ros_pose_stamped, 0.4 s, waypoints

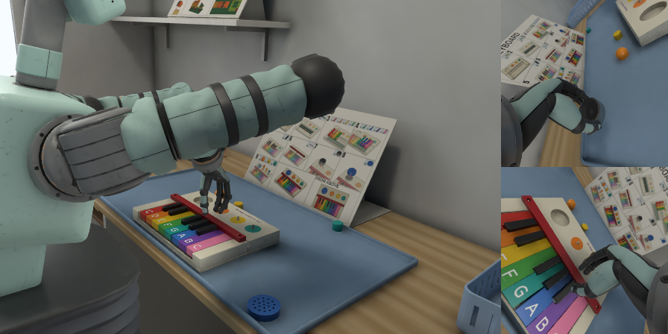R 400 -46 85, -18 -6 -98, 95 24 -19, 28, tips 13 19 104, 18 60 105, 4 60 105. L 631 308 78, 0 0 -100, -50 86 0, 43, tips 13 -11 105, 17 -67 106, 3 -67 105. Base. Camera -96 -758 474, 61 72 -32, 77 -64 4
right_pose: {position: {x: 0.3999, y: -0.0463, z: 0.0850}, orientation: {x: -0.610, y: -0.787, z: 0.078, w: 0.055}}
right_gripper: {position: 0.0284}
right_thumb: {thumb_x: 0.0125, thumb_y: 0.0190, thumb_z: 0.1044}
right_index: {index_x: 0.0176, index_y: 0.0599, index_z: 0.1054}
right_middle: {middle_x: 0.0038, middle_y: 0.0599, middle_z: 0.1052}
left_pose: {position: {x: 0.6311, y: 0.3076, z: 0.0782}, orientation: {x: -0.261, y: 0.965, z: 0.000, w: 0.001}}
left_gripper: {position: 0.0431}
left_thumb: {thumb_x: 0.0128, thumb_y: -0.0114, thumb_z: 0.1046}
left_index: {index_x: 0.0174, index_y: -0.0668, index_z: 0.1056}
left_middle: {middle_x: 0.0029, middle_y: -0.0674, middle_z: 0.1052}
base: {forward: 0.0000, left: 0.0000, turn_left: 0.000}

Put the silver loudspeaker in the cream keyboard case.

right_pose: {position: {x: 0.3749, y: -0.1384, z: 0.0930}, orientation: {x: -0.404, y: -0.892, z: 0.185, w: 0.086}}
right_gripper: {position: 0.0696}
right_thumb: {thumb_x: 0.0125, thumb_y: -0.0020, thumb_z: 0.1045}
right_index: {index_x: 0.0177, index_y: 0.0802, index_z: 0.1055}
right_middle: {middle_x: 0.0037, middle_y: 0.0802, middle_z: 0.1053}
left_pose: {position: {x: 0.5777, y: 0.2352, z: 0.0872}, orientation: {x: -0.260, y: 0.965, z: -0.001, w: 0.000}}
left_gripper: {position: 0.0282}
left_thumb: {thumb_x: 0.0138, thumb_y: -0.0284, thumb_z: 0.1023}
left_index: {index_x: 0.0169, index_y: -0.0554, index_z: 0.1042}
left_middle: {middle_x: 0.0032, middle_y: -0.0612, middle_z: 0.1042}
base: {forward: 0.0000, left: 0.0001, turn_left: 0.000}
